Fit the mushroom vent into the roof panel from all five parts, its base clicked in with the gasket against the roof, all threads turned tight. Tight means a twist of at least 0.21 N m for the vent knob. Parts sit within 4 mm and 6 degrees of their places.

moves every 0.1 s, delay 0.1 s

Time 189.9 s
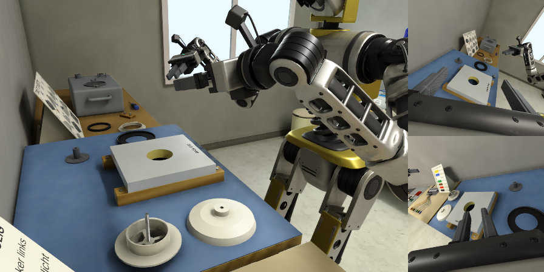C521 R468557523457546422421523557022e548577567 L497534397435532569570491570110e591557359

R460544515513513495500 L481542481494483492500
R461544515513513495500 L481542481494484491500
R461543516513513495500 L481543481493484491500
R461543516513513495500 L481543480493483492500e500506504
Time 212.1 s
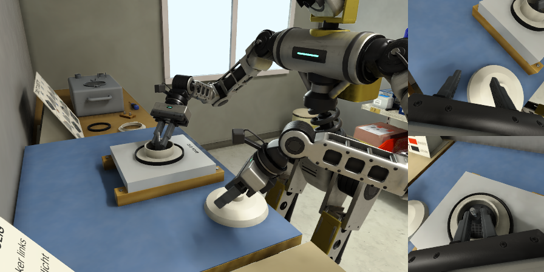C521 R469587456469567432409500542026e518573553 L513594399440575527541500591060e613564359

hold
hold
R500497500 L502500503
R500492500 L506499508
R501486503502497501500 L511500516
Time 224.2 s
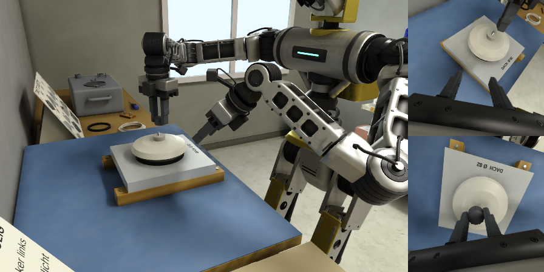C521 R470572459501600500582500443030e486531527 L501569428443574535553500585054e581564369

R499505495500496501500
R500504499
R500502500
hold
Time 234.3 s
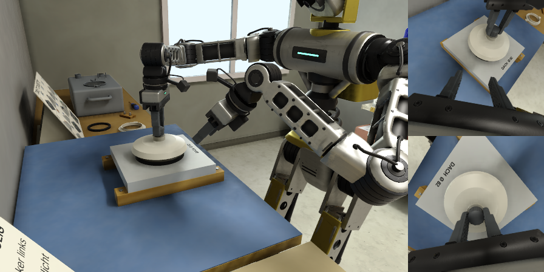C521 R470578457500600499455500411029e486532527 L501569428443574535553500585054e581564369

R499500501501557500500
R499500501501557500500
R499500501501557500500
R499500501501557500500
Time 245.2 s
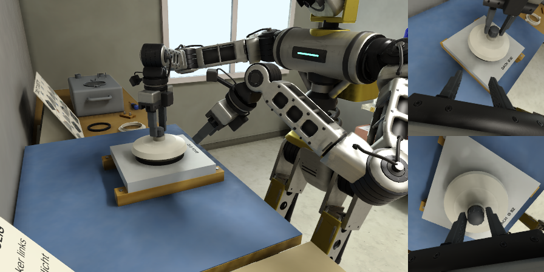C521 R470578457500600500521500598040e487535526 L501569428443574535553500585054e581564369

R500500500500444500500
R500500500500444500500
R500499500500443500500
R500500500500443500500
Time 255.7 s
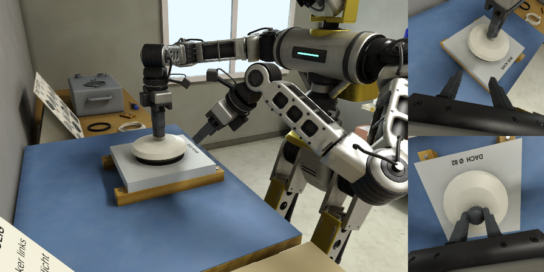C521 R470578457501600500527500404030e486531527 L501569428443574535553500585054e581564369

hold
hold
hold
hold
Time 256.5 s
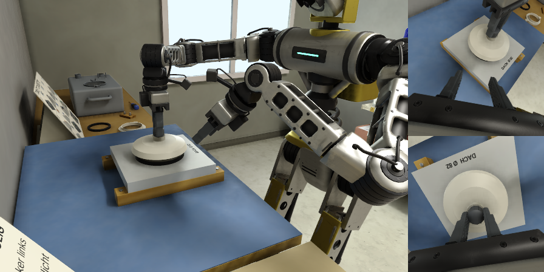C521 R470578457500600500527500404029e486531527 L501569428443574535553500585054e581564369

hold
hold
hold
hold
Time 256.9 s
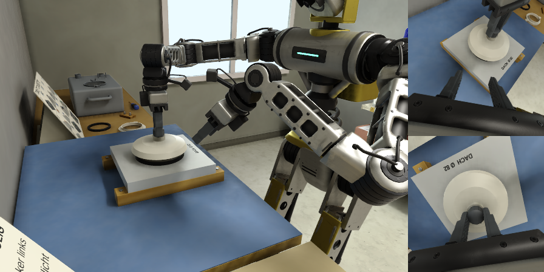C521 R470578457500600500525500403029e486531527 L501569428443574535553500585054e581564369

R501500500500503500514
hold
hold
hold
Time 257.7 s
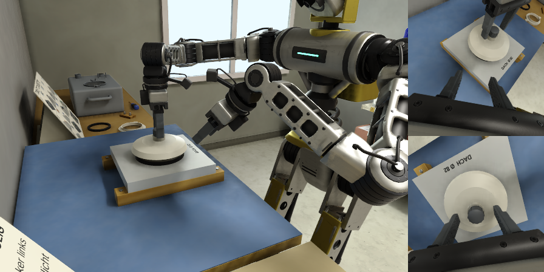C521 R470576457500600500523500403070e486529527 L501569428443574535553500585054e581564369

R492464515
R489462522
R488467523e502479516 Le500500500
R491477517e503481514
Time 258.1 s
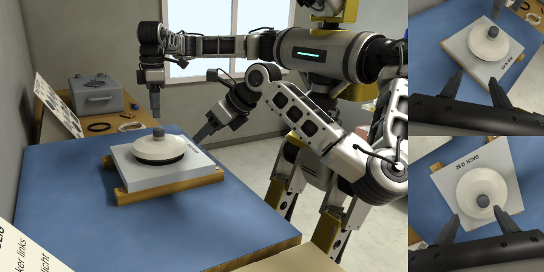C521 R466560464500600499523499403070e486522533 L501569428443574535553500585054e581564369

R495488510e502490508
R498496504e501496503
R499499501e500499500
hold
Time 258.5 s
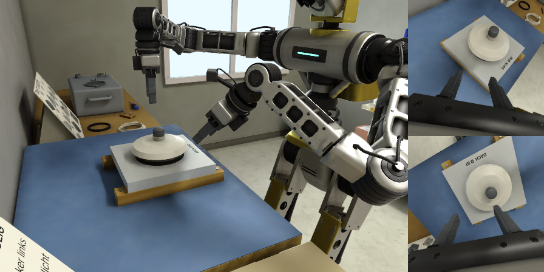C521 R464556468500600500523500403070e487519534 L501569428443574535553500585054e580564369

hold
hold
hold
hold
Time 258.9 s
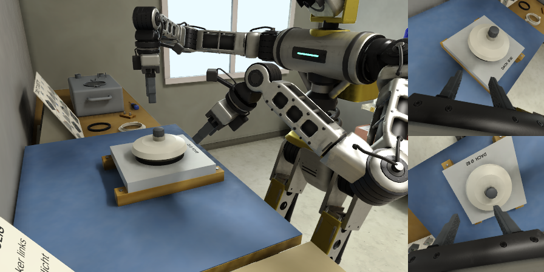C521 R464556468500600500523500403070e487519534 L501569428443574535553500585054e580564369

hold
hold
hold
hold
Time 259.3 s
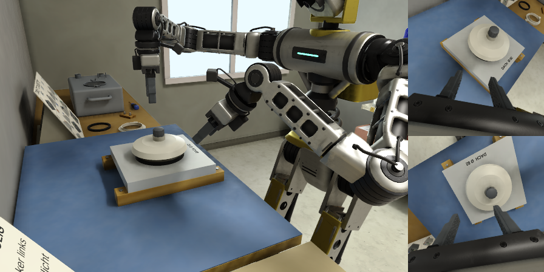C521 R464556468500600500523500403070e487519534 L501569428443574535553500585054e580564369

hold
hold
hold
hold
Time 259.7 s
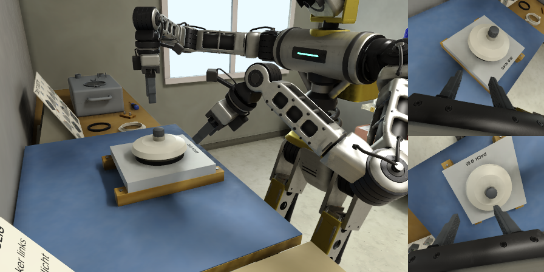C521 R464556468500600500523500403070e487519534 L501569428443574535553500585054e580564369

done
